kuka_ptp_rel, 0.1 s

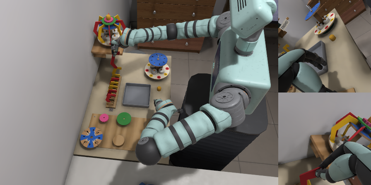R joints 61 24 -38 86 63 -130 141, 599 -115 259, 20 17 -97, 68 -74 1, 0, tips 13 33 105, 14 45 106, 4 35 56. L joints 67 55 -103 132 29 -50 75, 290 77 90, 0 0 -100, -50 87 0, 65, tips 13 0 105, 18 -78 106, 4 -78 105. Torso joints 315. Base. Camera 243 674 1082, 15 -56 -81, -97 -25 0

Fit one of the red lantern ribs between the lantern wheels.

R: PTP_REL {A1 -2.30, A2 3.53, A3 1.66, A4 7.04, A5 2.96, A6 1.59, A7 -5.74}
R: GRIP(0.5)
L: PTP_REL {A1 0.02, A2 -0.01, A3 -0.01, A4 -0.04, A5 0.02, A6 0.05, A7 -0.03}
L: GRIP(65.0)
